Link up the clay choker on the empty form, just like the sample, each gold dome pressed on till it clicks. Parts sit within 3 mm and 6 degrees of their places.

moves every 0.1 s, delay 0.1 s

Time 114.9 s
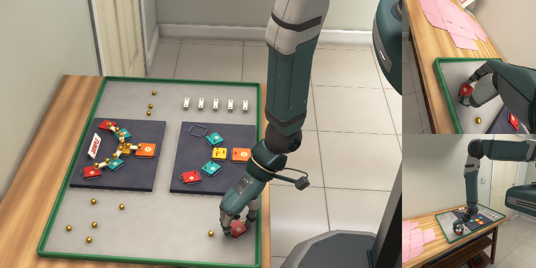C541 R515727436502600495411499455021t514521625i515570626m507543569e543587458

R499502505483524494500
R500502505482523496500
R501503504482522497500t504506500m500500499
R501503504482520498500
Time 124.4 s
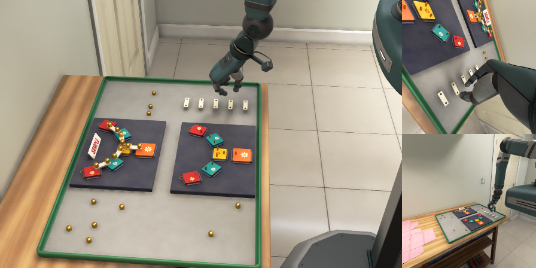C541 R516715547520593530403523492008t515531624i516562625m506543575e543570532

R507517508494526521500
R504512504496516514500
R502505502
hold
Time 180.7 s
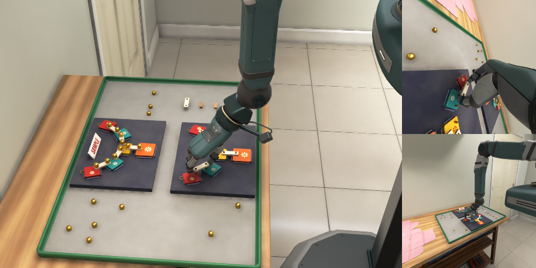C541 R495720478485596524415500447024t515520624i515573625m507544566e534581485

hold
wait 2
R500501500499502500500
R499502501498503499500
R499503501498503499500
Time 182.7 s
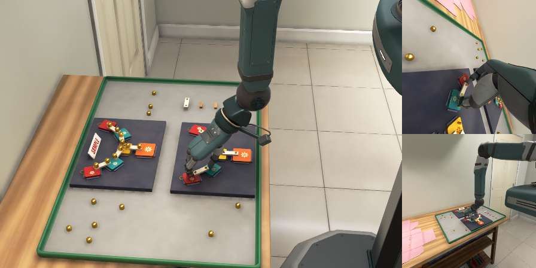C541 R495722478487597522413500450028t515517624i515575625m507544566e533583485

R500497500i500503500
R501492500
R503488502t500501500m500500502
R505488503m500499505
R504492503m500500506
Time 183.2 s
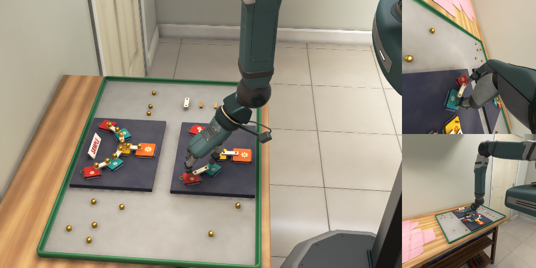C541 R495719478487597522413500450030t515516624i515577625m507544566e534580486

Rm499500505
Rm499500503
Rm500500502
R500500503500501500500t500506500i500494500
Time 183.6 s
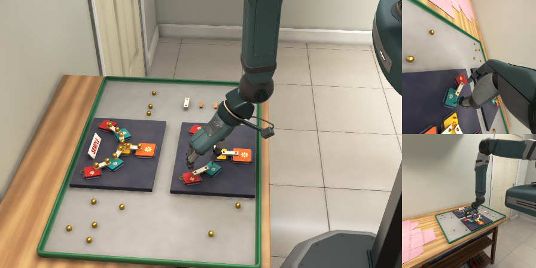C541 R496717479487597523413500450029t515517624i515577625m506544573e535578486

R499498516500504500500t500512500i500488500m500500501
R496496531499508500500i500488500
R493496547499512500500t500504499i501495499
R492498556499515499500t502521494i504478493m500500498
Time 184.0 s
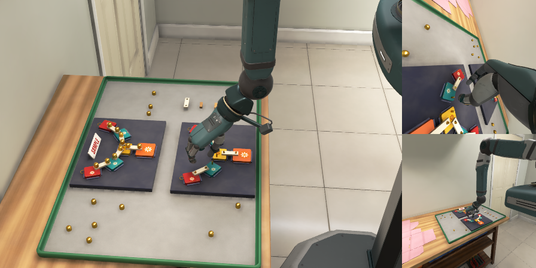C541 R496717485488597523411500455015t515526624i515568626m506544574e534577490

R492500561499515499500t500502500i500497500m500500501
R492500562500515500500m500500501
R493500563500515500500t500502500i499499500m500500501
R493500562500515500500t503525490i504476489m500500497
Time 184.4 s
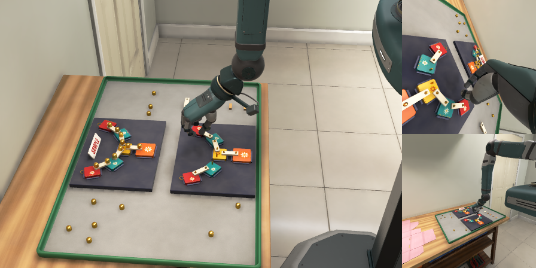C541 R492716508494597523403500475003t516533623i516560624m506544574e534577506

R492500562500514500500t500498501i500503501m500500499
R492500562500514500500t499491503m500500501
R493501562499514500500i498511503m500500502
R493503560499513500500i499505501
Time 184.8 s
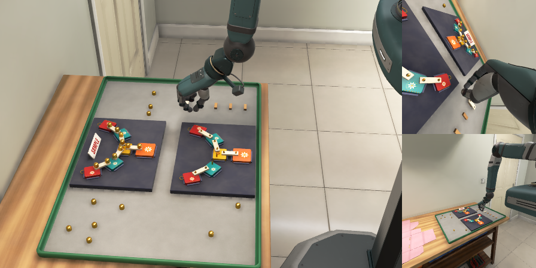C541 R489716532499597523400500495000t516536623i516558624m506544573e536578521

R495509549500510500500
R497514536500507500500
R499512519
hold
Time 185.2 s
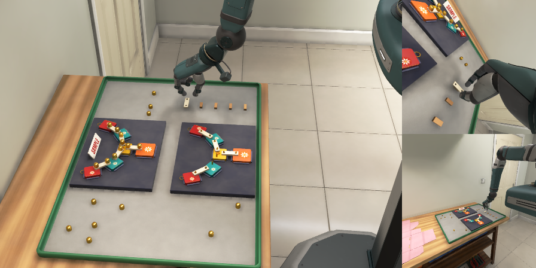C541 R487720552503598522401501510007t515531624i516563625m506544574e538583532

hold
hold
R500500501
hold
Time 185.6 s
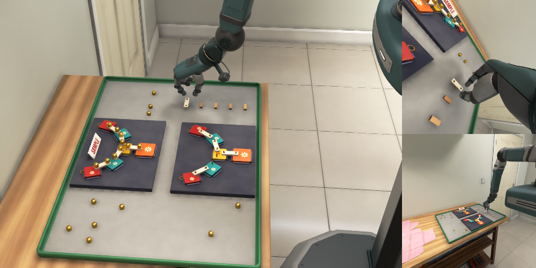C541 R487721554503598522401500511008t515531624i516563625m506544574e538584533

hold
hold
R495505494500499501500
R491510489500498501500
R493514491
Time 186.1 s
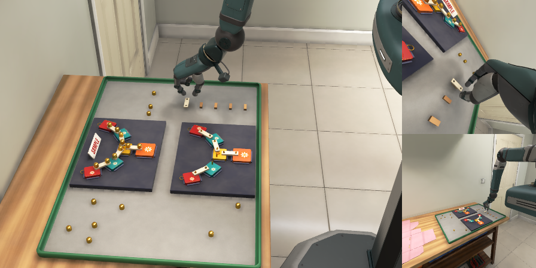C541 R486722553502598522401500510008t515531624i516563625m506544574e537587532

R497514496
R500510499
hold
hold
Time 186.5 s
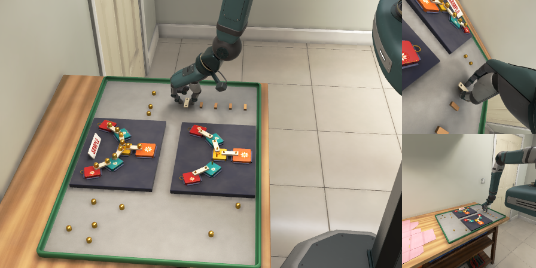C541 R484727551502598522400500509008t515531624i516563625m506544574e536590532

hold
Rt500506500i500496500
hold
Ri500495500
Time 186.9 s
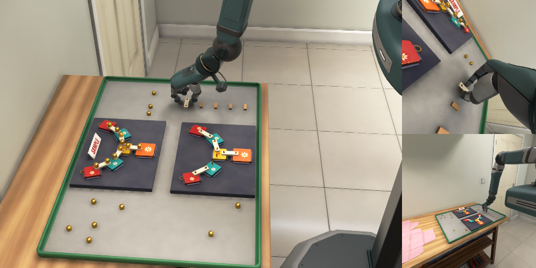C541 R484727551501598522400499509004t515533625i516561625m506544574e536590531

Rt500503500i501495500
Rt500502499i500498499m500500499
Rm500500498
R500500501496505500500
